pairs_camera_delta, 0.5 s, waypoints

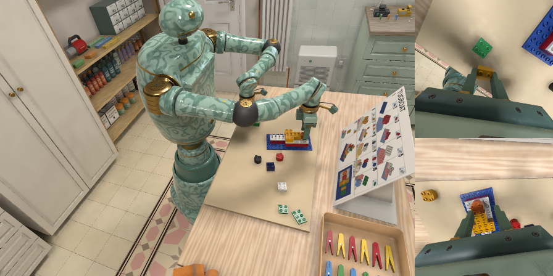R 412 -25 1044, 13 73 68, -16 69 -71, 45. L 195 -84 1194, 13 72 68, 13 67 -74, 30. Base. Camera 834, -13 -72 -68

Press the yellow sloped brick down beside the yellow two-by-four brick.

R: position x=-68 y=+106 z=-94 rotation rx=+0.1 ry=+0.4 rz=+0.3 grip=+3 | L: position x=+99 y=+33 z=-98 rotation rx=+1.8 ry=+8.9 rz=+8.4 grip=-10 | base forward=+0 left=+0 turn_left=+0.0
